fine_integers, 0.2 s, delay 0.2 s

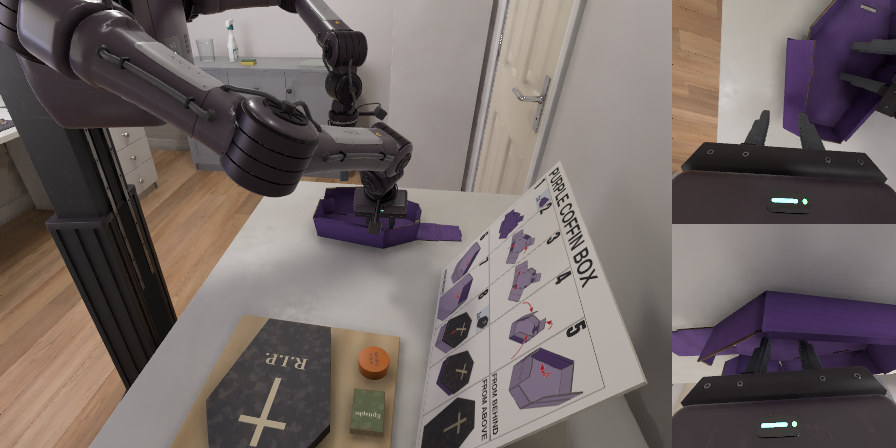R 509 33 818, 9 48 -87, -99 17 -1, 38. L 429 152 902, 0 0 -100, -2 -100 0, 40. Base. Camera 388 -748 1320, 2 84 -54, 100 -3 -2
50880,3327,81797,-17551,20685,4461,3833,42944,15220,90207,31379,-285,-21,4049,0,0,0

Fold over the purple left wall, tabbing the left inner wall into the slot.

50759,3364,80836,-17595,20700,4352,3836,45528,16694,87242,29127,431,15,4049,-9,-8,-2
